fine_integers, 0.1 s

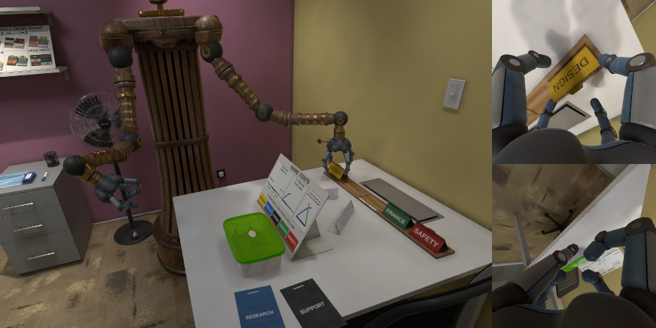R 664 -210 156, 2 65 -76, -6 76 65, 14, tips 0 0 179, 34 0 132, 0 34 132, -34 0 132. L 446 873 78, -1 5 -100, -99 -10 0, 126, tips 0 73 179, 69 0 179, 0 -73 179, -69 0 179. Base. Camera 1803 64 814, -89 18 -42, 22 97 -5
66432,-20976,15626,-758,29076,10737,1441,0,23,17909,3437,6,13174,24,3424,13195,-3400,-2,13166,44618,87319,7776,-23049,20854,660,12609,0,7275,17882,6936,12,17879,18,-7294,17906,-6873,-9,17874,0,0,0

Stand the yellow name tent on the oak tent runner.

66429,-20990,15631,-758,29066,10759,1395,0,25,17909,3468,5,13155,24,3432,13187,-3409,1,13165,44592,87328,7838,-23049,20854,660,11107,0,6878,17883,6773,12,17878,18,-6800,17907,-6710,-9,17872,4,-1,1
